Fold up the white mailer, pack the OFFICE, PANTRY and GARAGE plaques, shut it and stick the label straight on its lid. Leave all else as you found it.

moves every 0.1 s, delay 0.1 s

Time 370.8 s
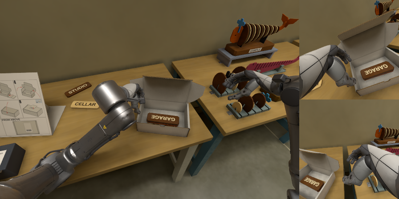C547 R580599355439578515514492599053t513517634i525585635m506586635r489587631e610624258 L487616352527595512495514401060t512487634i526411636m507412636r489456571e417631285 E508546

R487501517494512512500e474507516 L447482492496497488500e466497478
R487501516494512512500 L447482493496497488500
R489500513496510510500 L447482494496497488500e476498479
R492500509497507507500 L453483499496497488500e495503486
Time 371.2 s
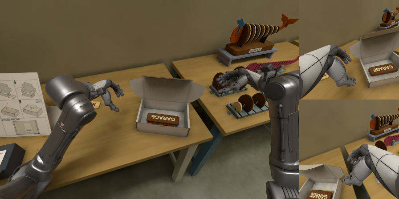C547 R574600363429567520532506595054t513516634i525586635m506586635r489587631e601627264 L465608349543590508502508400060t512487634i526411636m507412636r489456571e402630275 E508546

R497500504 L472486514495497487500e508503503
L493489530495497486500e515499519
L512493541495497486500
L522496545496497487500
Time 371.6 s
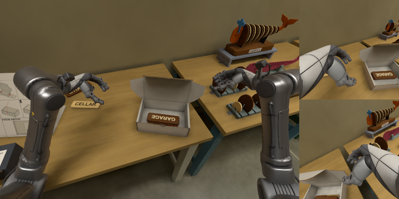C547 R572600366426563523537510592054t513516634i525586635m506586635r489587631e597627267 L453602355560580504506500400060t512487634i526411636m507412636r489456571e403631275 E508546

L527497546497496488500
L526497543497496489500
L522497535497497491500
L516498525498498494500
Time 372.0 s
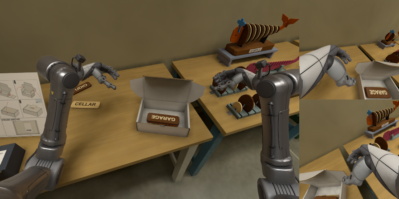C547 R572600366426563523537510592054t513516634i525586635m506586635r489587631e597627266 L463601373574567502509492401060t512487634i526411636m507412636r489456571e414629287 E508546

L509499512
L503499503
L500499499501499500500
hold
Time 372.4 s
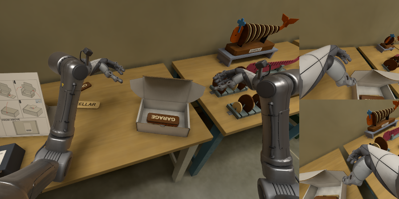C547 R572600366426563523537510592054t513516634i525586635m506586635r489587631e597627266 L467600380577563501510489401060t512487634i526411636m507412636r489456571e418627291 E508546

hold
hold
R501499500 L501500499
hold
hold
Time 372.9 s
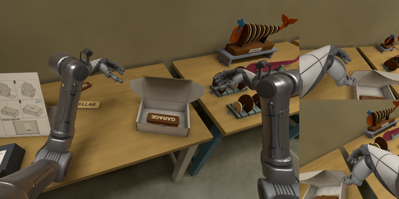C547 R572600366426563523537510592054t513516634i525586635m506586635r489587631e597627266 L467600380577563502511490401060t512487634i526411636m507412636r489456571e418628291 E508546

R499500499 L501500499m500501500
R492506501t501504500i500496500m500496500r500496500 L509506500t501496500i500504500m500504500
R484513504t501505500i500495500m500495500r500495500 L517512500t501495500i500505500m500506500
R481515505i500495500m500495500r500495500 L520515500t501495500i500505500m500506500
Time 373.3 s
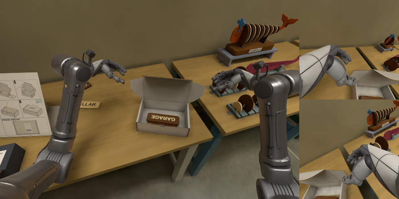C547 R570602367426563523537510592049t513518634i525584636m506584635r489584631e596628266 L470602381577563502511490401055t513485634i526413636m507414636r489456571e419628290 E508546

R482514504t501504500i500495500m500495500r500495500 L518514500t501496500i500505500m500506500
R485512503i500495500m500495500r500495500 L515511499t501496500i500506500m500506500
R488509502t500503500i500495500m500495500r500495500 L512508499t501496500i500506500m500506500
R492506502t500503501i500495500m500495500r500495500 L509506499t501496500i500506500m500506500
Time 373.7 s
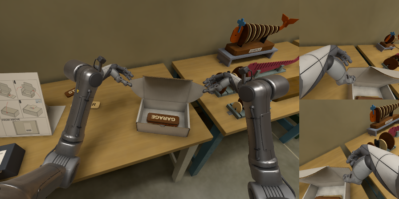C547 R563608369426563523537510592038t514523634i525577636m506577635r489578631e591630265 L477608381578563502511490401042t514480634i526421636m507422636r489456571e424631288 E508546

R494504501t500503501i500495500m500495500r500495500 L507505499t501496500i500506500m500506500
R495503500t501504500i500495500m500495500r500495500 L505503499t501496500i500506500m500506500
R496502500t501506500i500495500m500495500r500495500 L503502499t501496500i500506500m500506500
Rt501506500i500494500m500495500r500495500 Lt501496500i500506499m500506499
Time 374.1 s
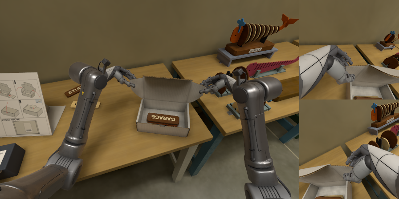C547 R561610370426563523537510592028t515527634i525570636m506571635r489571631e589631265 L480610381577563502511490401030t514475634i526428636m507430636r489456571e426632287 E508546

Rt501505500i500494500m500495500r500495500 Lt501496500i500506499m500506499
Rt501505500i500494500m500495500r500495500 L500499499t501496500i500505500m500506500
Rt501505500i500494500m500495500r500495500 Lt501496500i500504500
Rt501505500i500494500m500495500r500495500 Lt501496500i500504500m500505500
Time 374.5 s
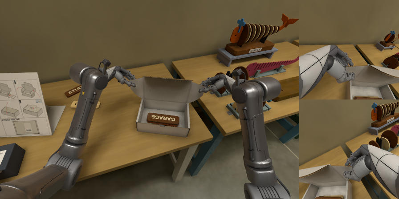C547 R560610370426563523537510592014t516534634i525563636m506564636r489565631e588632265 L480610381577563502511490401018t515470634i526435635m507437636r489456571e426632287 E508546

Rt501505500i500494500m500495500r500494500 Lt501495500i500505500m500506500
Rt501505500i500494500m500495500r500499500 Lt501495500m500506499
Rt500503500m500494500r500501500 Lt501496500i499505500
Rt501507498i499496498m500499499r500498499 Lt501496500i499505500m500502500
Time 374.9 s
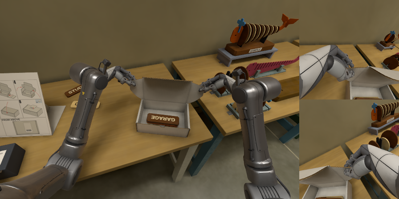C547 R560610370426563523537510592003t516538635i525556636m506558636r489562632e588632265 L480610381577563502511490401006t516464634i526441635m507444635r489456571e426632287 E508546

Rt501512495i498494496m500498497 Lt500497499i499501499m499502499
Rt501510496i499497498 Lt501489497i499504498m499506497r500500498
R500499498500502500500t501511496i499496498m500497498 L500499498500499500500t502482493i498506496m499510494r500500497
R499499493500507499500t501513496i499494498m500496499r500498499 L500499493500493501500t502480493i498507497m499512494r500500497
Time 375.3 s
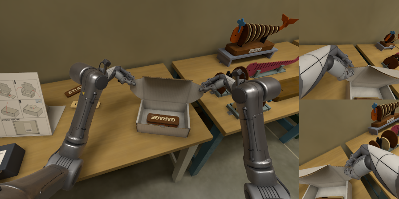C547 R560610370426563523537510592000t517540634i524554635m506559635r489561631e588632265 L480610381577563502511490401000t517461634i525446634m507444635r489456570e426632287 E508546

R497499488500513499500t501514495i499492497m500495498r500497499 L500499488500487502500t501481492i499506497m498513493r500500497
R496499486500517499500t501515495e487509489 L500499486500484502500t501481493r500500497e511510485
R494499487500517498500t501516494i498492496e493507490 L502499486500483501500t501481493i499506498r500500497e504507487
R493499489499517498500t501519493i497491496m499494497e490506493 L504500487500483501500t501481493m503513493r500500497e500505489
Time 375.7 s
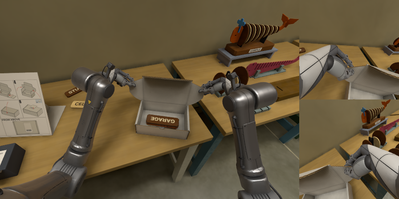C547 R559610366433565537555509583000t517541634i525554635m507558635r489561631e584635261 L480610378574565517529491405000t517461633i524447633m502445635r489456566e430635283 E508546

R491499490499517499500t501519493r500496499e489505495 L505500487500483502500t501480492r500499497e501504492
R489500490500517499500t501519493e493503497 L506500487500483502500t500481493r500499497e503502496
R488500490500517498500t501518493i498489495r500496498e495502499 L509500487500483502500t500482493i499507497m497511494e504501499
R486501490500516498500t501518493e494500502 L512501487500483501500t500482493r500499498e506500501
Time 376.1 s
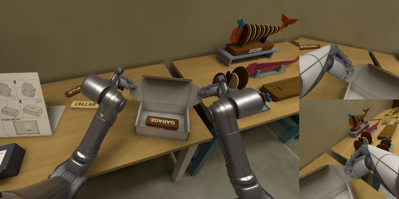C547 R557610363447566552574507566000t517542633i524555635m506558635r489560631e581637258 L481610373566566535553492416000t517460633i525446634m509445635r489455562e430637279 E508546

R484501491500517499500t500517493e493500505 L514501487501483501500t500482493e508500503
R482502492500517499500t500517493i498487494r500499500e492498509 L516502487501483502500t500482493r499498499e510499506
R480502493500517499500t500517493e491497511 L517502488501484502500t500482493i497508496e513498508
R477504492502515499500t500517493m500496498e489498510 L520504486502485501500t500482493i497509496e520500502
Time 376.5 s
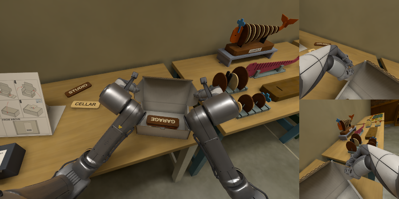C547 R552610359463567565589505545000t517542633i524556635m506557634r489558630e578637259 L485610369553567552573495432000t517460633i525445634m507446634r489453560e433637279 E508546

R475507489504513498500t500517493i498487494r500499500e485502501 L522507483504487500500t500482493m499509495e522505493
R480514483509509498500t500517493i498487495m500498499e492509482 L516514478508491499500t500481493i498509496e507511476
R486520477513504498500t500518493 L508521474513497498500t500481493e492516457
R489527475514499498500t500518493m501500500r500499500 L503527473515500498500t500480492m498509495
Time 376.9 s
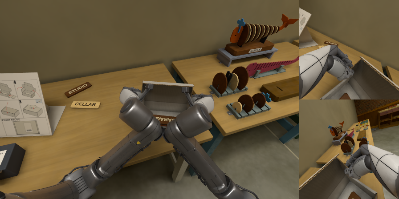C547 R546613354478560577596499528000t517541634i524559636m506555633r489557630e574639258 L490613361542560568585501447000t517461634i524444634m508446635r488453560e439639275 E508546

R492532476514498498500t500518493i498485494e513513446 L502533475514501498500t500480492
R493536480514498498500t500519492e513508448 L502537480514502498500t500480492
R493536485513497497500t500518493m499498499r500499500 L502538484513503499500t500480493
R494524492508497498500t500518493 L502527491507503499500t500480492
